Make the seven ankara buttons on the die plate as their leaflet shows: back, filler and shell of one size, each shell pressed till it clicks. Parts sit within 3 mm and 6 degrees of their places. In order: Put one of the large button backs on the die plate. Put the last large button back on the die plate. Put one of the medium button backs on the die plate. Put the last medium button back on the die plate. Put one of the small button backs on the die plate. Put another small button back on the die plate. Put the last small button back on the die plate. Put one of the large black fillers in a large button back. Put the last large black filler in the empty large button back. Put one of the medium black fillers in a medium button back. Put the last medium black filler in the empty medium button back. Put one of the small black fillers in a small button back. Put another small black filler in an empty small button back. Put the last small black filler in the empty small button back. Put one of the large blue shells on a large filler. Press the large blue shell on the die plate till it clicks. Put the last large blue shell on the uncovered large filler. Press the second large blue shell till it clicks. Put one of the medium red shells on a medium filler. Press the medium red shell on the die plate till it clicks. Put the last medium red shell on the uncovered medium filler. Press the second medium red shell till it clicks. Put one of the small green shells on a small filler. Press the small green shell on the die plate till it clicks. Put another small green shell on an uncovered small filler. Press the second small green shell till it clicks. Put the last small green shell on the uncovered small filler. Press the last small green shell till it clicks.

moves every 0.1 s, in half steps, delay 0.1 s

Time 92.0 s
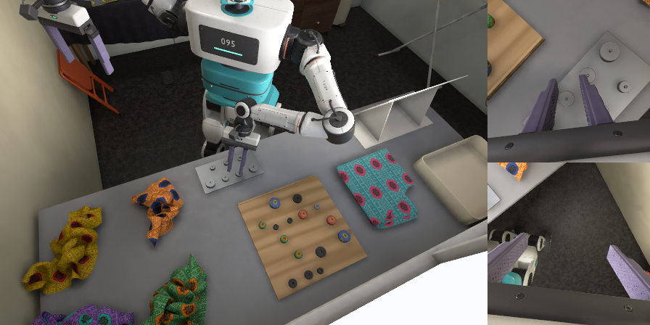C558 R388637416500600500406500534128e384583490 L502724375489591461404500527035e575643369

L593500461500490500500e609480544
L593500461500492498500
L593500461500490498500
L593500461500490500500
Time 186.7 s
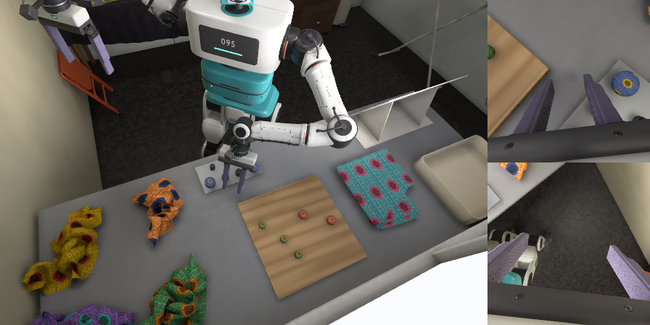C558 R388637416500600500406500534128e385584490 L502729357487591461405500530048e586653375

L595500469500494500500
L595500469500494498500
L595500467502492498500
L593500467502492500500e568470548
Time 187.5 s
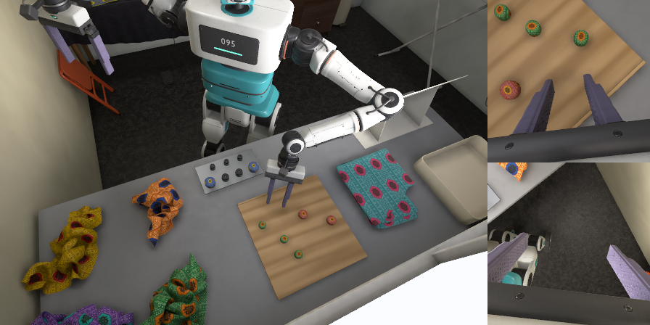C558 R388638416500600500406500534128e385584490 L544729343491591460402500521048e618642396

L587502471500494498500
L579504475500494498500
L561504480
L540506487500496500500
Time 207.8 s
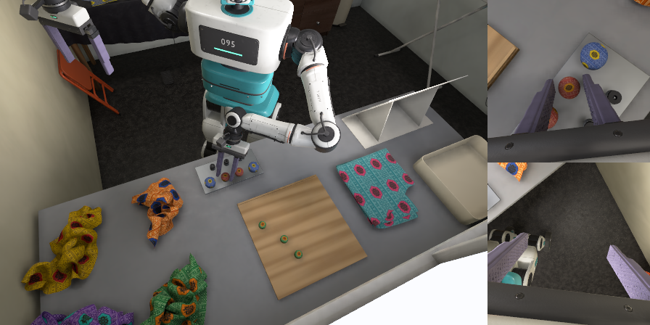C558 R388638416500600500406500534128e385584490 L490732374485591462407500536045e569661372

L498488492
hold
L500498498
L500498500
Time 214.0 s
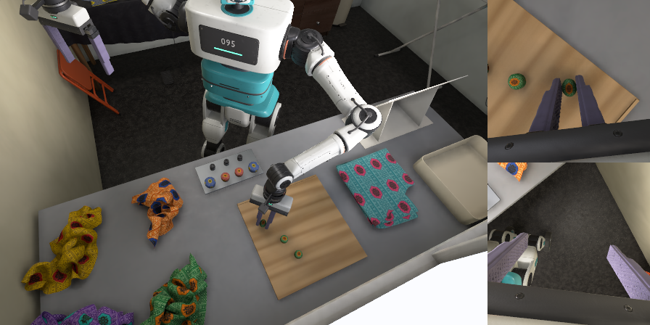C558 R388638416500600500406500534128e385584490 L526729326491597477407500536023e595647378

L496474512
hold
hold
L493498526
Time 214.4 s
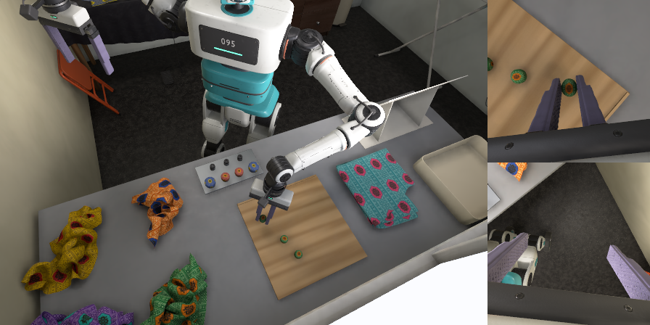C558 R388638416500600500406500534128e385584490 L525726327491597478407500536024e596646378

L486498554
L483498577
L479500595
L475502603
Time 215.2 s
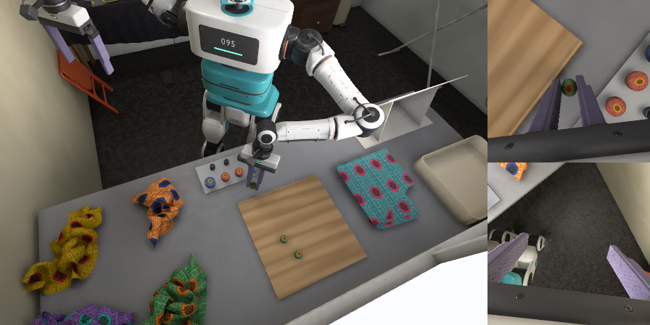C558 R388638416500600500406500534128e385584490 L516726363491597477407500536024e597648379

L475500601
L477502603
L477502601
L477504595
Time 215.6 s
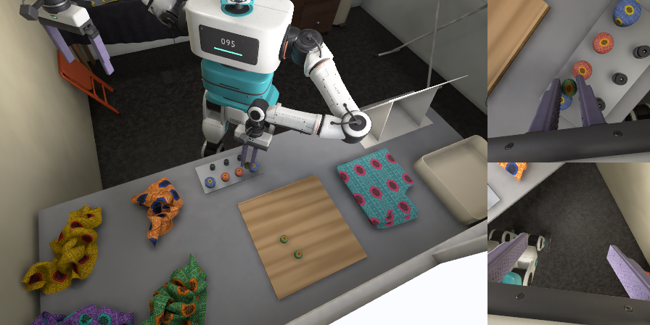C558 R388638416500600500406500534128e385584490 L510726388491597477407500536024e586655375

L479508583e430534488
L484512564
L489512542
L495510522
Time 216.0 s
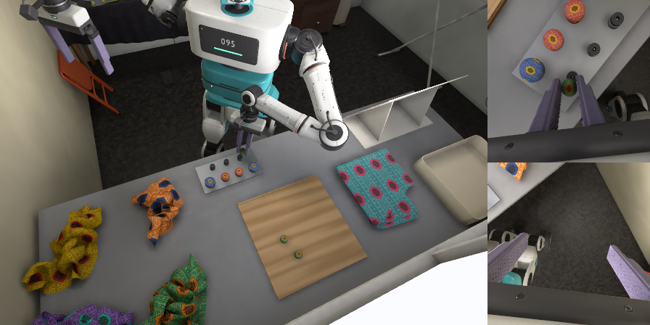C558 R388638416500600500406500534128e385584490 L506728402491597477407500536024e574662374

hold
L500500502
hold
L498500498
L493502482
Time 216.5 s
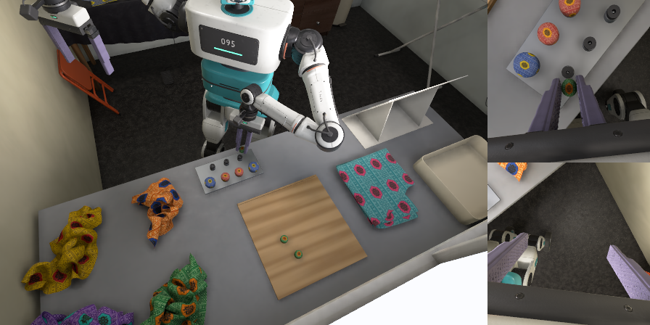C558 R388638416500600500406500534128e385584490 L506728403491597478407500536024e573663374

L487504466
L489510472
L494516488
L500520496
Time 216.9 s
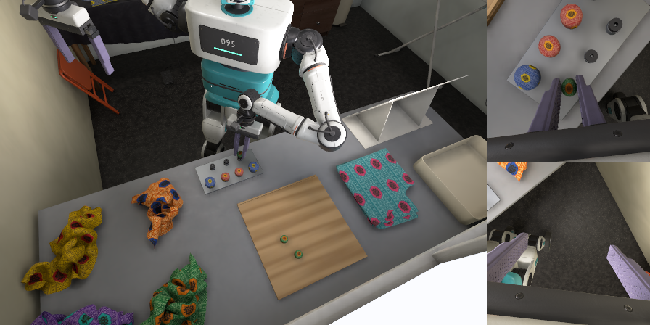C558 R388638416500600500406500534128e385584490 L504730398491597478407500536024e574661374

L500520498
L500516500
L500512502
hold
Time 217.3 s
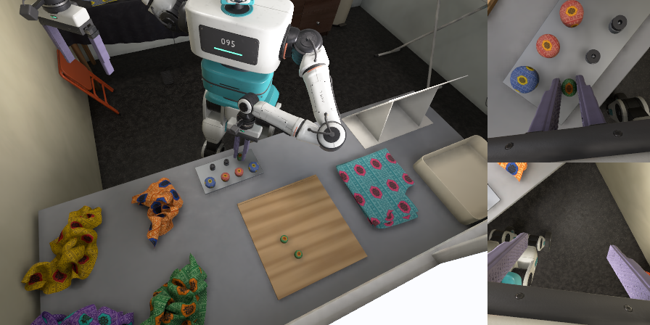C558 R388638416500600500406500534128e385584490 L504734398491597478407500536024e575663374

L500504500
hold
hold
L500504500500500500513
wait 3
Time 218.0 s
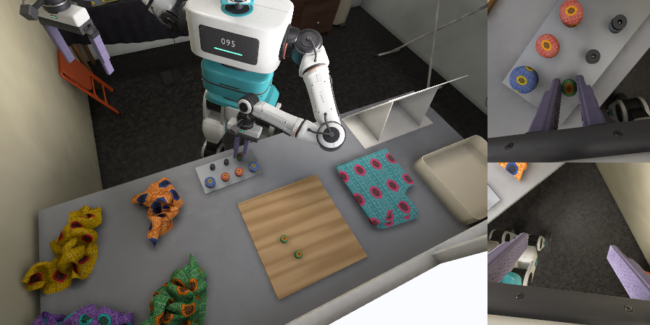C558 R388638416500600500406500534128e385584490 L504734398491597477407500537028e575664375

hold
hold
L500492500
L500478500
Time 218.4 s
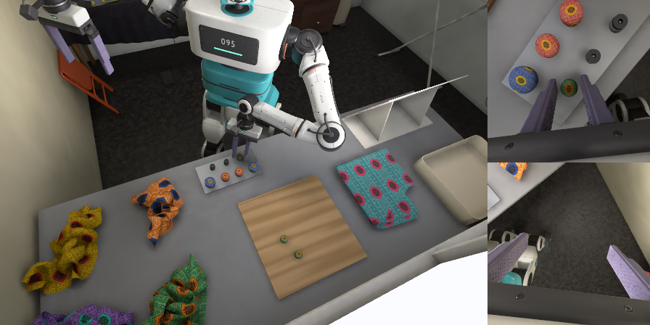C558 R388638416500600500406500534128e385584490 L504734398491597478407500537037e575663375

L500474498
L498480494
L498488492
L498494494
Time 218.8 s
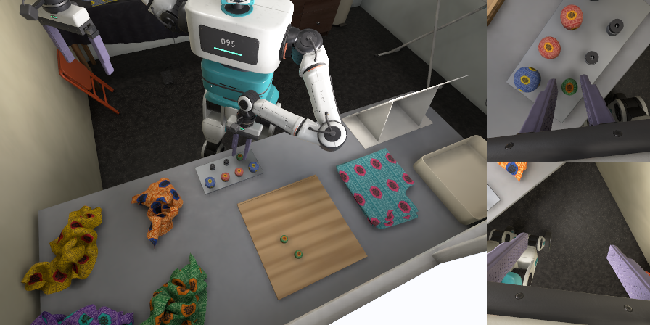C558 R388638416500600500406500534128e385584490 L504730397491597478407500537037e575661374

hold
hold
hold
L500500502500500500463
hold
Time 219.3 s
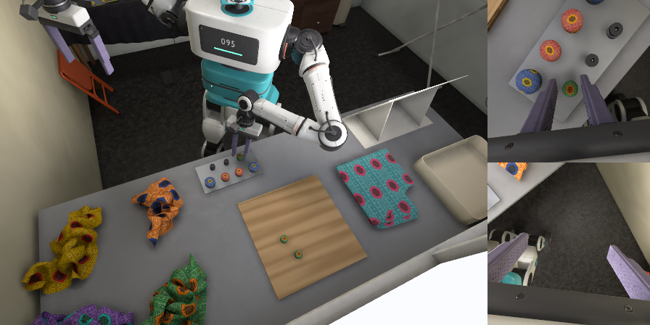C558 R388638416500600500406500534128e385584490 L504729397491597477407500536037e574661374

hold
hold
hold
hold
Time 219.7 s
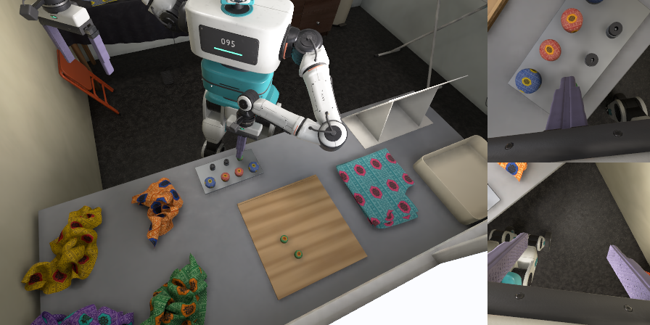C558 R388638416500600500406500534128e385584490 L504729397491597477407500537000e574661374

L500504500
L500510500
L500514500
L500516500
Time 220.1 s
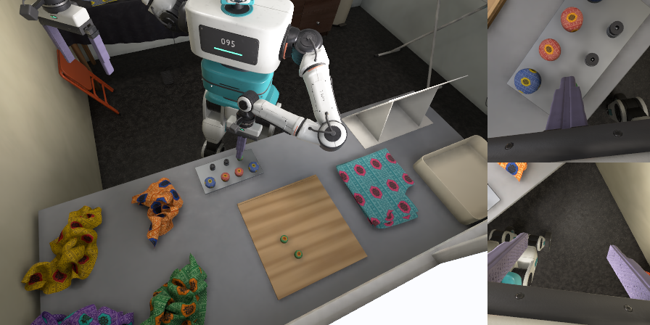C558 R388638416500600500406500534128e385584490 L504731397491597478407500536000e574662374

L500518500
L500522500
L500524500e500504502
hold
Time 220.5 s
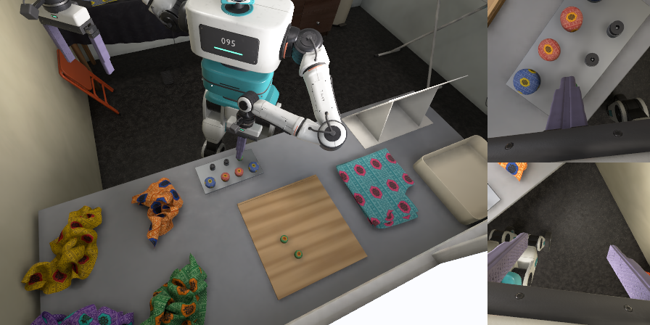C558 R388637417500600500406500534128e384583490 L504731397491597477407500537000e574662374

hold
hold
hold
L502504500
L504488494502498500540
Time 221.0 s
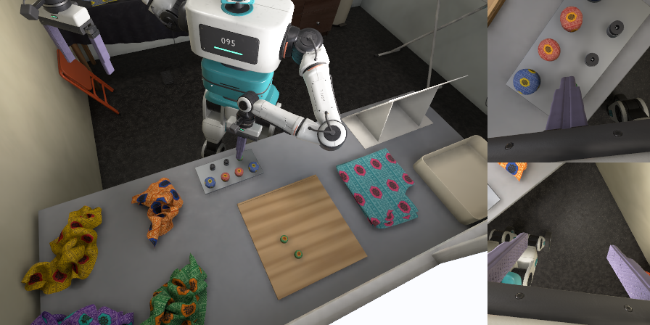C558 R388638417500600500406500534128e384583490 L504731397491597477407500537000e574662374

L511486472498498502500
L524494451
L536502427496500502500
L545502407494498502500
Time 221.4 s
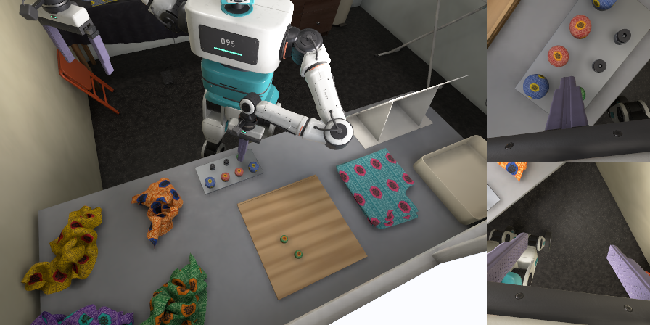C558 R388637416500600500406500534128e384583490 L507730389491597476407500536019e584657375

L547498400494498502500
L547498400494498502500e567464526
L547500400494498502500e557468526
L549500402494498502500e547472526
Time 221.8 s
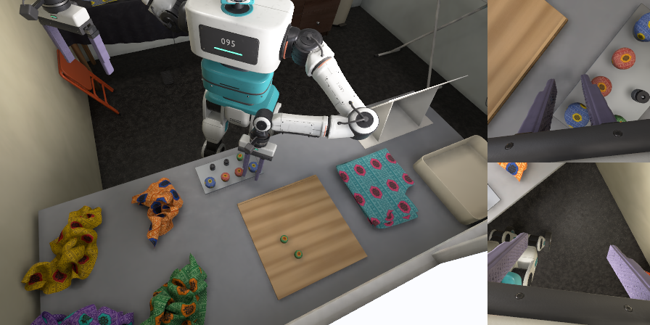C558 R388638416500600500406500534128e384584490 L518729368490595472406500534040e599649381

L547498402494498502500
L547500402494498502500
L547498400494498504500
L549498400494498502500
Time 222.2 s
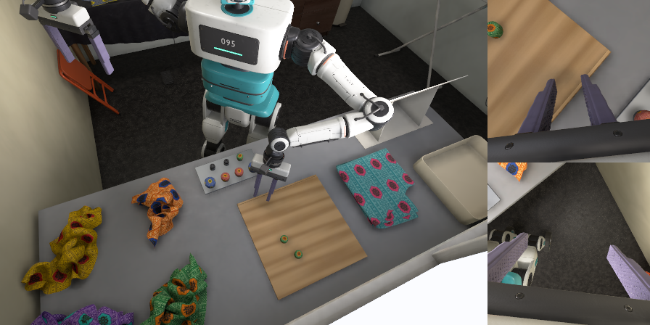C558 R388637416500600500406500534128e385583490 L527729349489594469406500533040e605646385

L549498400492498502500
L547500402492498502500
L545502409494498502500
L539502419494498502500
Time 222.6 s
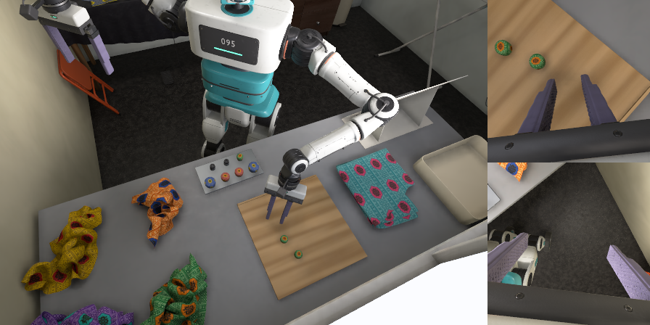C558 R388638416500600500406500534128e385584490 L539729324488592464405500532040e608645387

L530504439
L519504459e494494494
L509502478498500500500
hold
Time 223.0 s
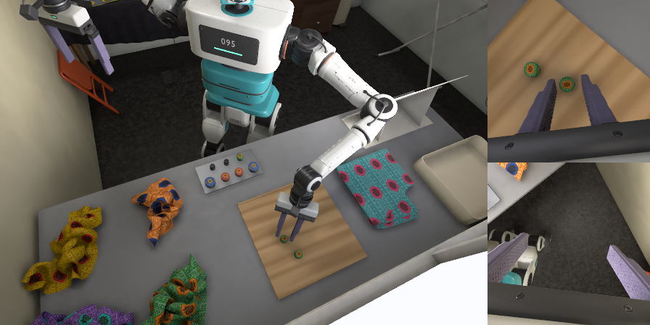C558 R388638416500600500406500534128e385584490 L545730312487592462405500531040e607644385

hold
hold
L500522502500500500495
L500538502
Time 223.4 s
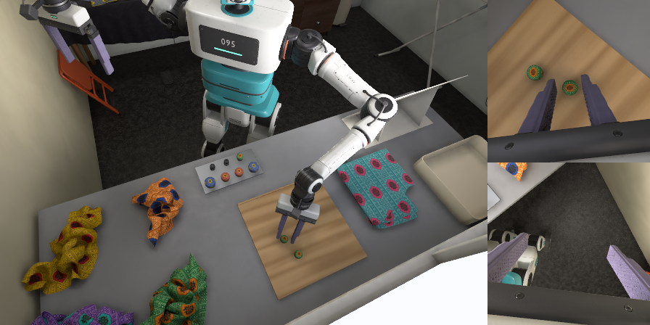C558 R388637416500600500406500534128e385584490 L545730312487591461405500531040e606645385

L502532500
L502516500
L500506500
hold
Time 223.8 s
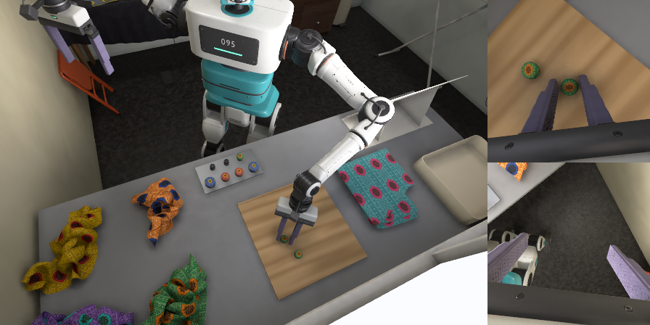C558 R388638416500600500406500534128e385584490 L545736312487592462405500531035e605647385

hold
L500500500500500500489
hold
hold
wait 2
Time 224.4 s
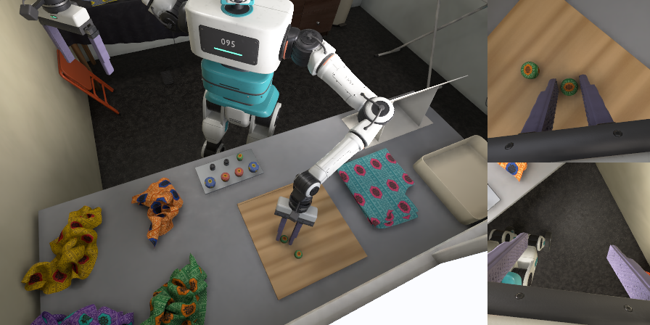C558 R388638416500600500406500534128e385584490 L545736312487591462405500531027e605647385

hold
L500500500500500500497
hold
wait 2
L500480500
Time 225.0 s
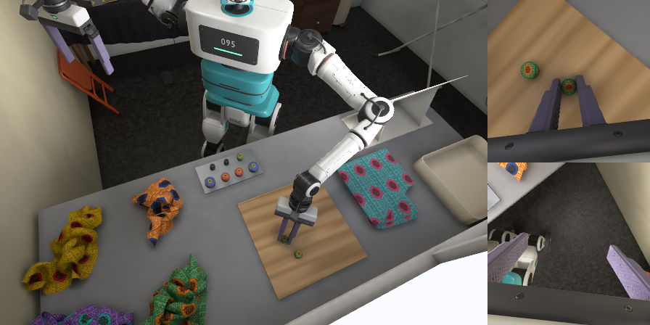C558 R388638416500600500406500534128e385584490 L545736312487591462405500531024e605647385

L500458502500500500496
L496448508500500500509
L489454520500500500500
L479472533
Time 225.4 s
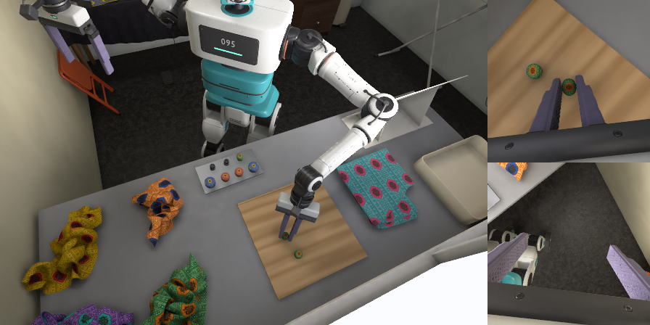C558 R388638416500600500406500534128e385584490 L544728314487591461405500531023e607644386

L483490525
hold
hold
hold
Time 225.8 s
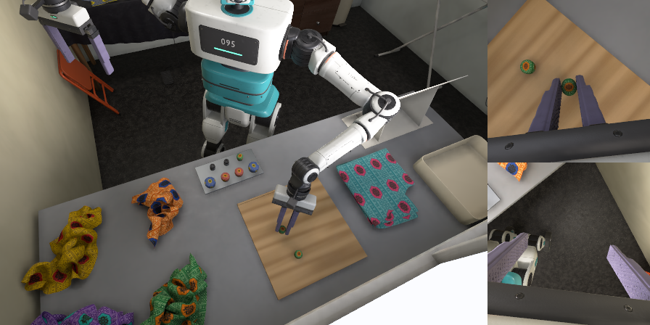C558 R388638416500600500406500534128e385584490 L542725318487591461405500531024e608643387

L487500522
L473500543
L462500563
L453500576500502500500
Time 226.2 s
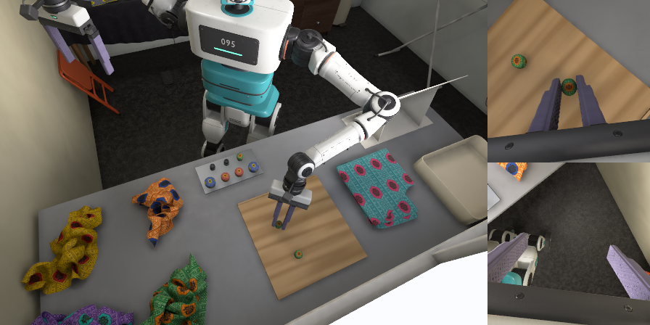C558 R388638416500600500406500534128e385584490 L538725324487591461405500531024e609644387

L449500584
L447500584500502500500
L449500582
L449500582e473510479
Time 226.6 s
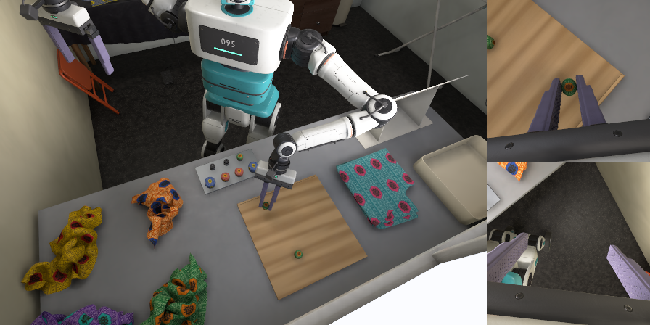C558 R388638416500600500406500534128e385584490 L525725344487591461405500533024e606647385

L449502584502502500500
L449500582
L449500582500502500500
L447502584500502500500
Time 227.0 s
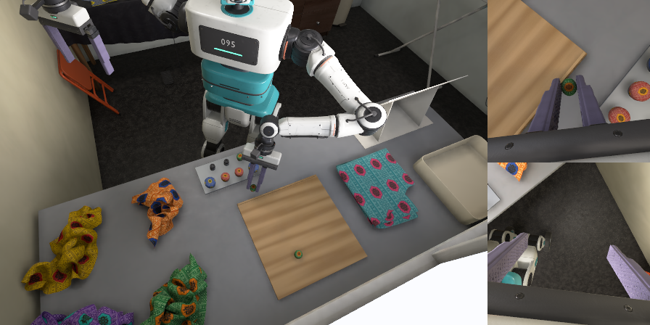C558 R388638416500600500406500534128e385584490 L514725362486591461406500534024e597651380

L447502584
L449500582502502500500e421530473
L449500582e413530477
L449502582500502500500e407536483
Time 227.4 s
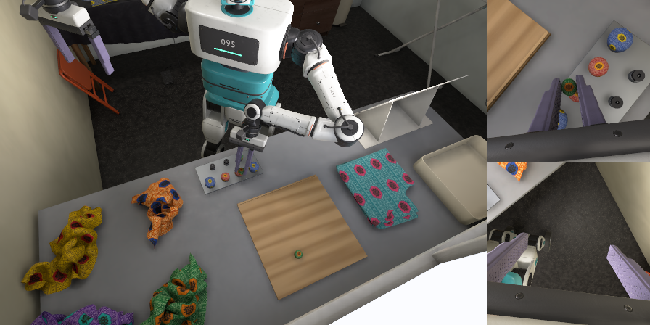C558 R388638416500600500406500534128e385584490 L504725378486591462406500535024e585657375

L453504576500502500500
L458506569e410526495
L468510553e424506493
L479512533e446492492
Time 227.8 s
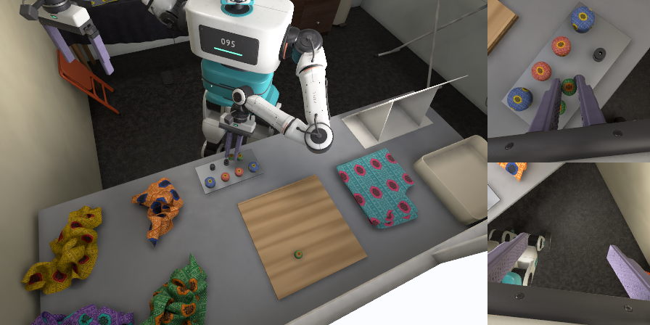C558 R388638416500600500406500534128e385584490 L494727395485591461407500535024e561664372

L489510516e472492495
L496504506
hold
L500500500500502500500
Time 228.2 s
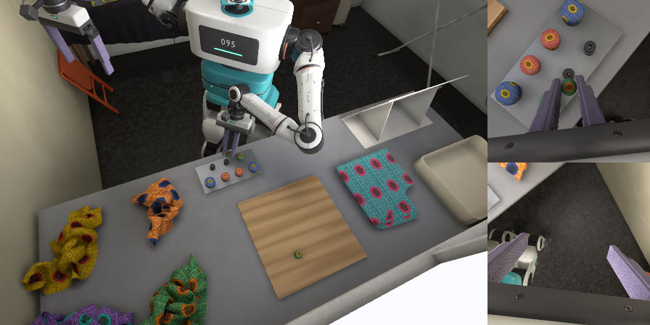C558 R388638416500600500406500534128e385584490 L492728397485591462406500535024e557663372

hold
L500500496
L493500480
L487504468
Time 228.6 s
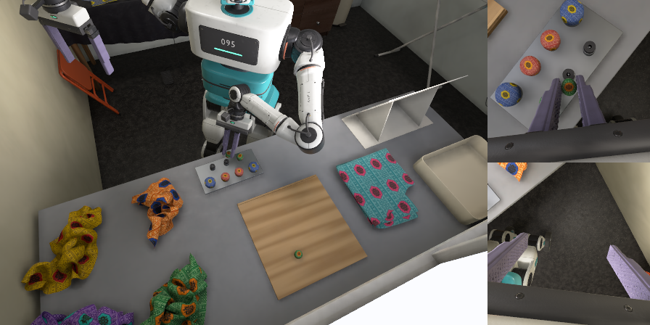C558 R388638416500600500406500534128e385584490 L492728397485591462407500536024e557663372

L489510474
L494516486
L498520496
L500520500
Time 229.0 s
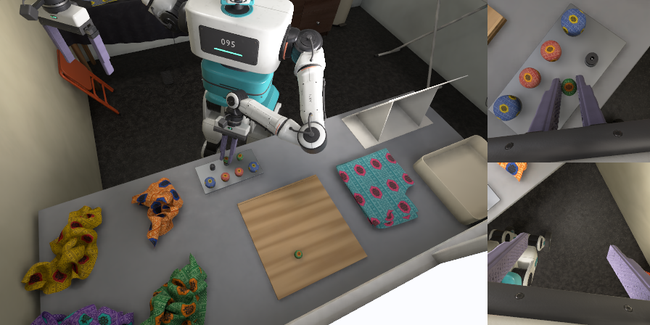C558 R388638416500600500406500534128e385584490 L490731392485591462407500536024e559662372

L500516500
L500512500
hold
hold
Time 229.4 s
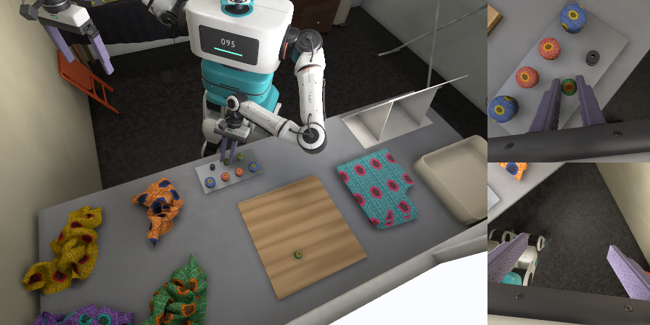C558 R388637416500600500406500534128e385584490 L490733392485591461407500536024e559663372

L500504500502500500513
hold
hold
hold
hold
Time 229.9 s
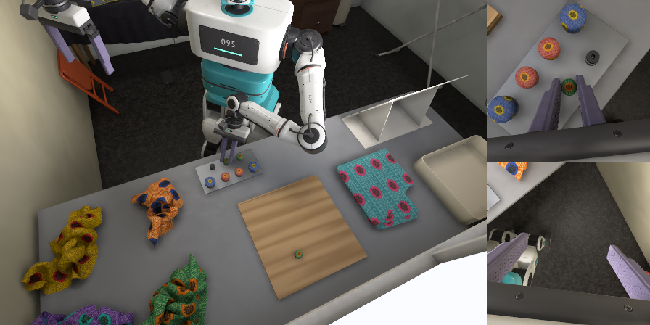C558 R388638416500600500406500534128e385584490 L490733392485591462407500536035e560663372

hold
L502498500
L500486500
L500474500
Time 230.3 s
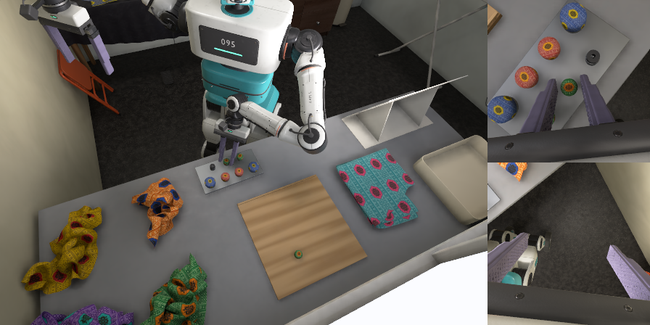C558 R388638416500600500406500534128e385584490 L490733392485591462407500536037e560663372

L498476496
L496484492
hold
L500498498
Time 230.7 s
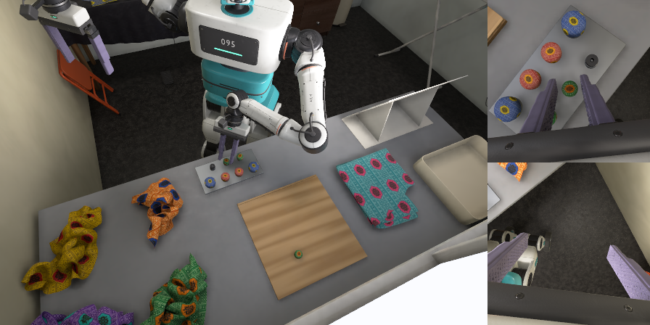C558 R388638416500600500406500534128e385584490 L490729391485591462407500536037e560661371

hold
hold
L500500500500500500463
hold
hold
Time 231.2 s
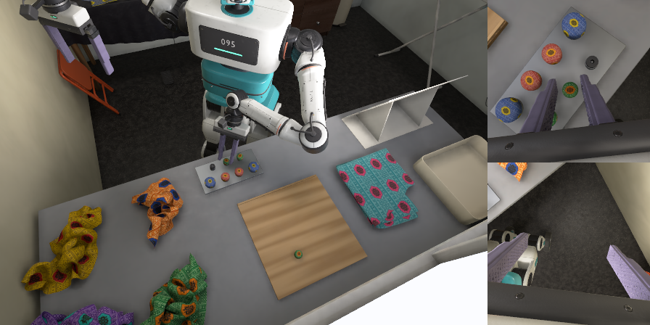C558 R388638416500600500406500534128e385584490 L490729391485591462407500536025e560661371

hold
hold
hold
L500502500
L500506500
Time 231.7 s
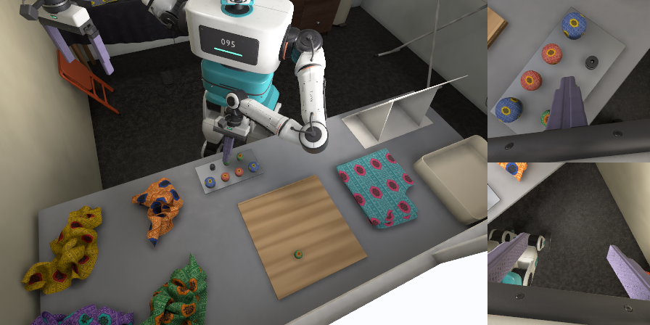C558 R388638416500600500406500534128e385584490 L490729391485591462407500536000e560661371

L500512498
L500516500
L500516500
L500520500
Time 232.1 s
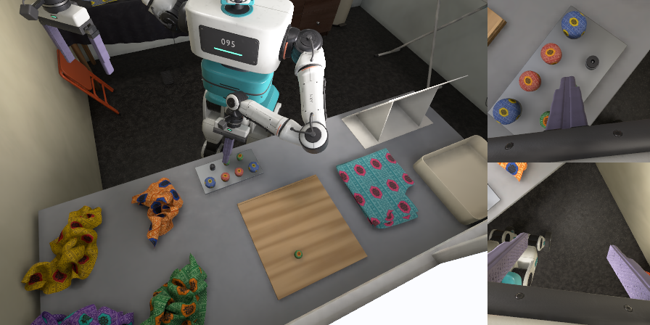C558 R388637416500600500406500534128e385584490 L490730390485591462407500536000e560662372

L500524500
hold
hold
L502504500e496494500
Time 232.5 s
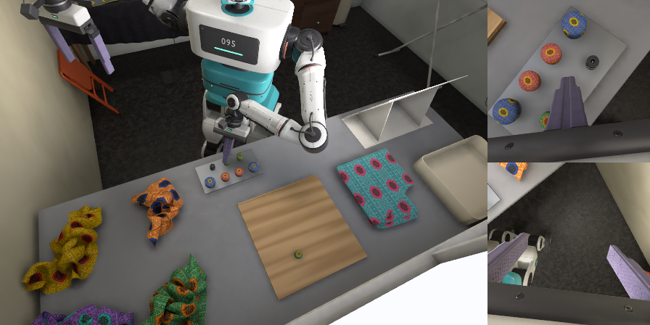C558 R388638417500600500406500534128e385584490 L490731390485591461407500536000e560662372

L504488496502500498540e500484494
L515488478
L531494457500498500500
L546500435500496502500
